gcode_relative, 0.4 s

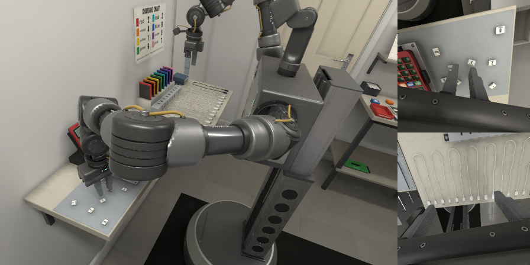R 421 -178 277, 0 0 -100, 0 -100 0, 110. L 525 386 44, 0 -1 -100, 49 87 -1, 20. Base. Camera 208 790 645, 10 -80 -59, -97 -22 14

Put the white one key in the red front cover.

T2 G91 G1 X-0.5 Y12.3 Z-12.1 A0.3 B-0.1 C-2.4 S20.4
